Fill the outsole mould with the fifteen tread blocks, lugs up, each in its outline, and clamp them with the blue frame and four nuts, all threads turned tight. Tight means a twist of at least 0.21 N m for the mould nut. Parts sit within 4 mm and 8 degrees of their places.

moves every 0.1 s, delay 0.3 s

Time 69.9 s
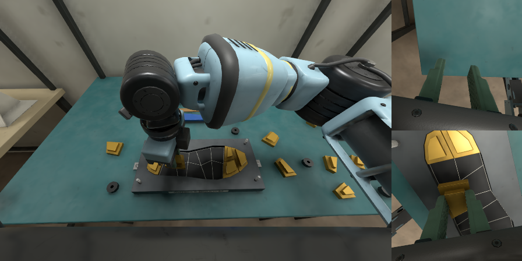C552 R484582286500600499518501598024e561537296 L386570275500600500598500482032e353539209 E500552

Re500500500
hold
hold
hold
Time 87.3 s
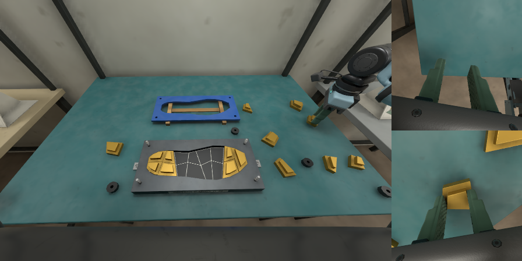C552 R615592333500600500557500582029e632542259 L386570275500600500598500482032e353539210 E500552

R438491480499466500500e492495511
R436497479500465501500e489499515
R436500479499465501500e486500518
R436499480499465501500e481496522
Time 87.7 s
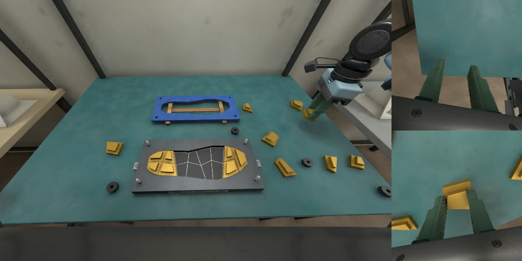C552 R597580328501600500527500596029e631537260 L386570275500600500598500482032e353539210 E500552

R435499480499464501500
R435500480500464501500
R435501479500465501500
R435499479500465501500e461496530
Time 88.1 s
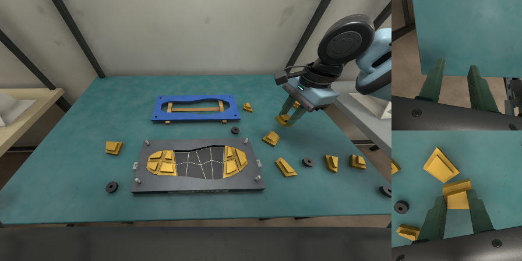C552 R569579319501600500475500597029e625536268 L386569275500600500598500482032e353539210 E500552

R435499480499465500500e456495530
R436499480499465500500e452495528
R436500480500465501500e448498525
R436500480500465501500e445500522
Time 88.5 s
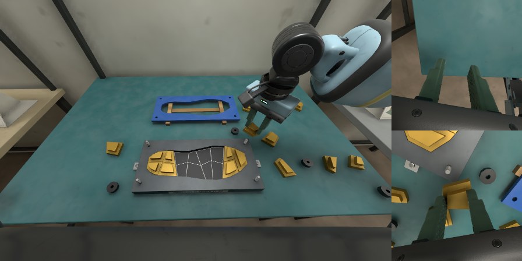C552 R541579310500600500429500571029e611536281 L386570275500600500598500482032e353539210 E500552

R436501480500466501500e442500518
R439504480500467500500e443499513
R449509483500472500500
R462513487499479500500
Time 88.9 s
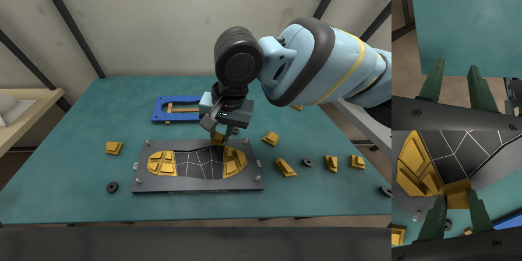C552 R513579302501600500403500525029e589534292 L386569275500600500598500482032e353539210 E500552

R479513493499488501500
R492509498
hold
R500501500501500500500
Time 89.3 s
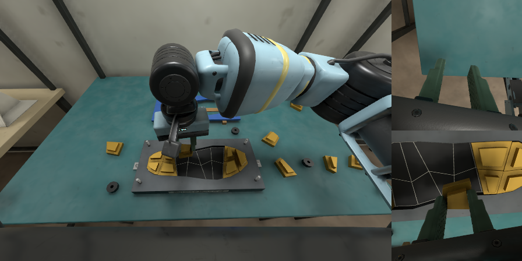C552 R491583294501600500401501484029e567536296 L386570275500600500598500482032e353539210 E500552

hold
R500500500500500500500
hold
hold
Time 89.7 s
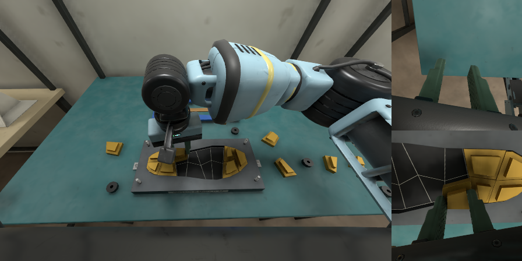C552 R489585294500600500402500480029e565538296 L386570275500600500598500482032e353539210 E500552

hold
R501500500
R501502500
R501503500500499500500
R501503500
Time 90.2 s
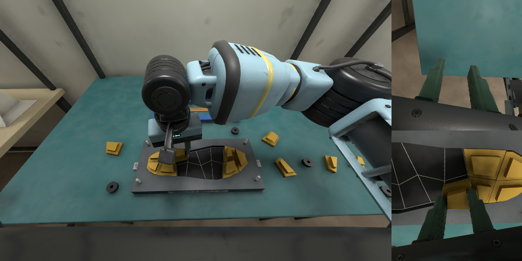C552 R489586294500600500402500480029e565538296 L386570275500600500598500482032e353539210 E500552

R501504500
R500505500
R500505500
R499505500
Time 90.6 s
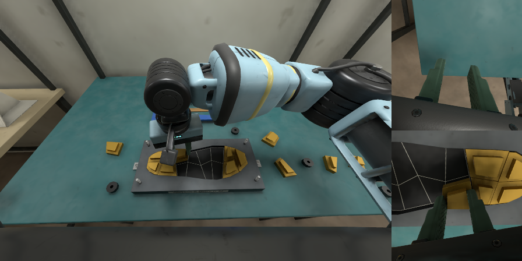C552 R489587294500600500402500479029e566538296 L386570275500600500598500482032e353539210 E500552

R499504501
R498502502
R498502502
R498502501
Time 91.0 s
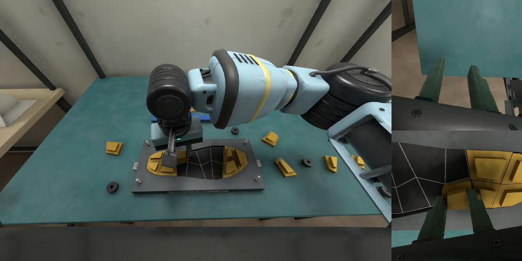C552 R489589294500600500402500479029e566540296 L386570275500600500598500482032e353539210 E500552

hold
R499500501
hold
hold
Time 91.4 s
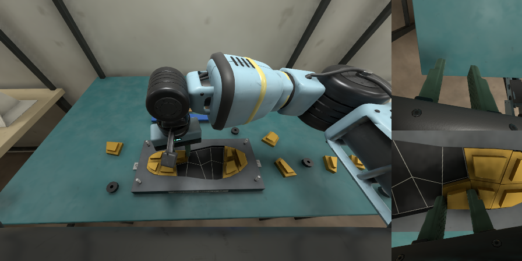C552 R489591295500600500402500479029e565541296 L386570275500600500598500482032e353539210 E500552

R500499500
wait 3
R500500500500500500510
R500500500500500500506
hold
hold
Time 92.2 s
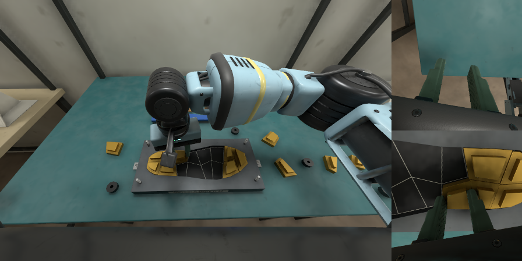C552 R489591295500600500402500479029e565541296 L386570275500600500598500482032e353539210 E500552

hold
hold
R500495500
R502490501
R511489500500501500500
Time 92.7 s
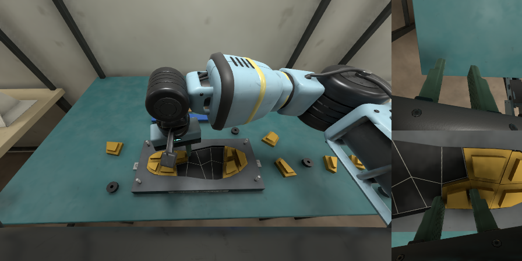C552 R489591295500600500402500479035e565541296 L386570275500600500598500482032e353539210 E500552

R524491499500503500495
R542494499500505500500
R557498499500507500500
R567500498500508500500e567499483
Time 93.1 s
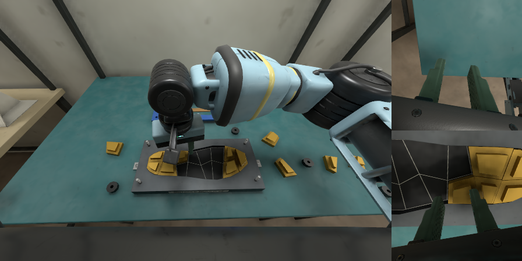C552 R492587295500600500402500480034e567539296 L386570275500600500598500482032e353539210 E500552

R570500497499509500500
R571500497499509500500
R571500497499509499500
R571500498500508499500
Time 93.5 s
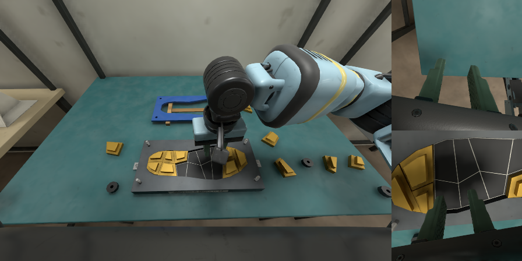C552 R516586294500600501400500491030e589540292 L386570275500600500598500482032e353539210 E500552

R570500498500508499500e558500449
R571500497499509500500e552499443
R570500497499509500500e546501439
R570500498500508499500e536501440
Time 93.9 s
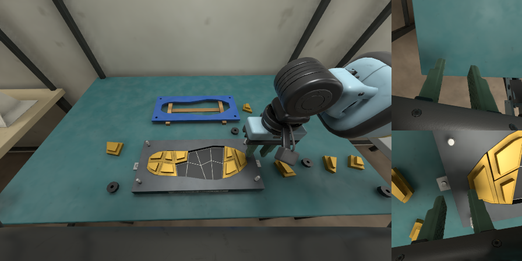C552 R547586293500600501400500503030e618541276 L386570275500600500598500482032e353539210 E500552

R571500498500508499500
R571500498500509500500
R569500497499509500500
R569500498499509499500
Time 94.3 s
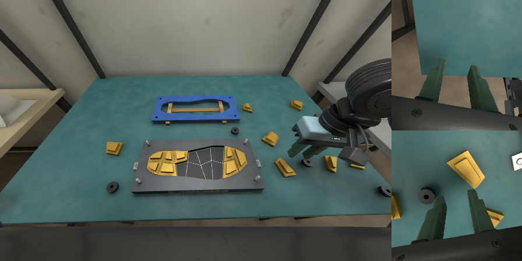C552 R577586292500600500401500516030e638541250 L386570275500600500598500482032e353539210 E500552

R567501498500508499500
R558502498500507499500
R545503499500505500500
R526504500500503500500
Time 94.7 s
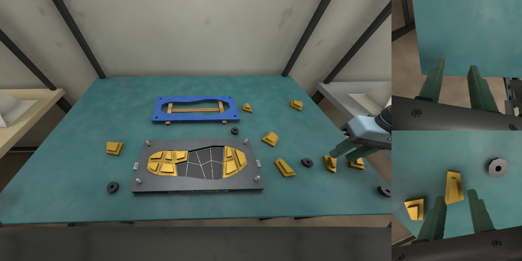C552 R607586290500600499404500529030e645541227 L386570275500600500598500482032e353539210 E500552

R511504500
R503503500
hold
hold
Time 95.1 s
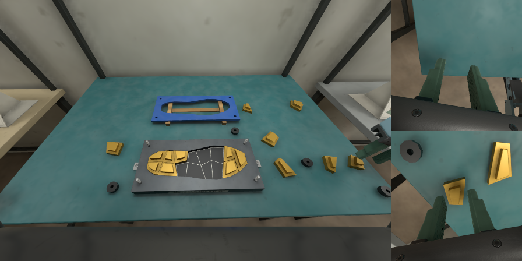C552 R624588290499600500406499535030e646541217 L386570275500600500598500482032e353539210 E500552

R499501500
R499503501
R500507501
R501511500501501499500
R500513500
